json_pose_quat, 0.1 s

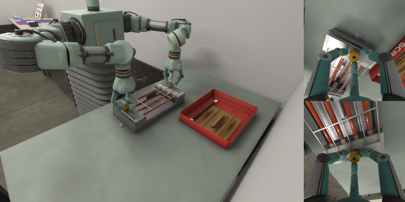R 410 -212 97, 0 0 -100, 50 -87 0, 37, tips 0 -27 147, 23 13 147, -23 13 147. L 475 94 99, 1 0 -100, 69 72 1, 36, tips 0 26 147, 23 -13 146, -23 -13 146. Base. Camera 809 -618 525, -44 69 -58, 83 56 3
{"right": {"position": [0.410, -0.212, 0.097], "rotation": [0.000, -0.966, -0.259, 0.000], "gripper": 0.037, "thumb": [0.000, -0.027, 0.147], "index": [0.023, 0.013, 0.147], "middle": [-0.023, 0.013, 0.147]}, "left": {"position": [0.475, 0.094, 0.099], "rotation": [0.003, 0.371, 0.929, 0.002], "gripper": 0.036, "thumb": [0.000, 0.026, 0.147], "index": [0.023, -0.013, 0.146], "middle": [-0.023, -0.013, 0.146]}, "base": [0.000, 0.000, 0.000]}

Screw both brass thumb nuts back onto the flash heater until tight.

{"right": {"position": [0.410, -0.212, 0.098], "rotation": [0.000, -0.829, -0.559, 0.001], "index": [0.022, 0.012, 0.146], "middle": [-0.022, 0.013, 0.146]}, "left": {"position": [0.475, 0.094, 0.098], "rotation": [0.002, 0.044, 0.999, 0.003], "gripper": 0.037}}
